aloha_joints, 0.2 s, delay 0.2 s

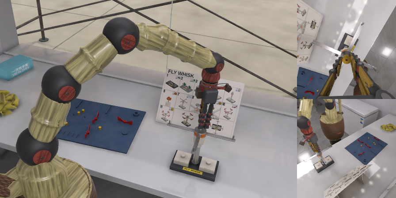R joints 40 26 21 73 0 61 -160, 546 -430 269, -1 1 -100, -86 -51 0, 29. Torso joints 261. Base. Camera -560 -587 1094, 78 29 -55, 37 -93 4
[0.698, 0.450, 0.362, 1.274, 0.004, 1.061, -2.801, 0.22, 0.261, 0.000, 0.000, 0.000]

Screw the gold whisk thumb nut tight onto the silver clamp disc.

[0.695, 0.445, 0.364, 1.280, 0.004, 1.058, -2.797, 0.15, 0.261, 0.000, 0.000, 0.000]
